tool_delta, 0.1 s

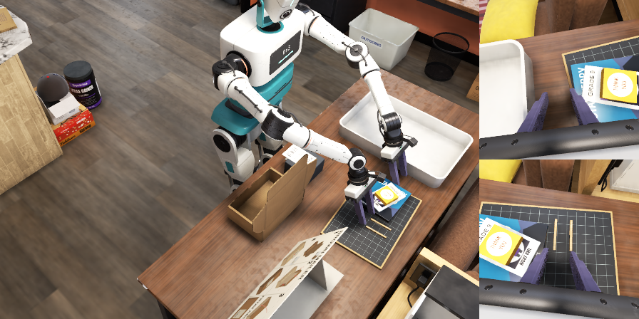R 460 1371 903, 30 91 -28, -68 -1 -74, 49. L 624 1370 1081, 31 91 -27, -67 1 -74, 50. Base. Camera 1408, 0 76 65, 100 0 0

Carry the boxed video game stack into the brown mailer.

R500496498501500500501 L500504499499500500501
